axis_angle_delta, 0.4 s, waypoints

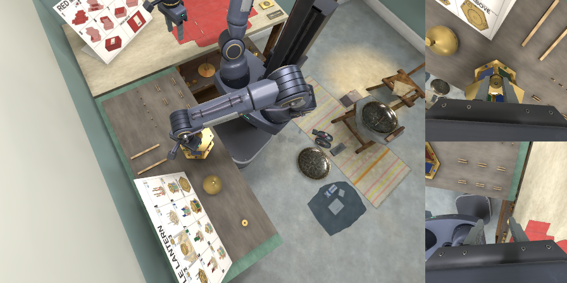R 265 -341 303, 0 0 -100, 0 -100 0, 52. L 533 5 146, 0 0 -100, 24 -97 0, 25. Base. Camera 662 223 908, -27 -20 -94, -70 71 5

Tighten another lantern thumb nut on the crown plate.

right position: 0.0 0.0 0.0
left position: 0.0 0.0 0.0; rotation: 0.00 0.00 -1.00 53.1; gripper: 0.0
base: 0.0 0.0 0.0
